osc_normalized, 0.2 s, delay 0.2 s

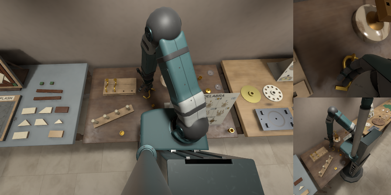R 370 204 89, -24 55 -80, 32 -73 -60, 42, tips 15 18 124, 24 76 125, 6 75 125. Base. Head 0 69. Camera -5 174 898, 36 0 -93, 0 -100 0

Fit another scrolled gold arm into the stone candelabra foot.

[0.036, -0.045, -0.036, 0.001, 0.000, 0.373, 0.11, 0.000, 0.000, 0.000, 0.000, 0.000, 0.000, 0.000, 0.000, 0.000, 0.000, 0.000, 0.000, 0.000, 0.000]
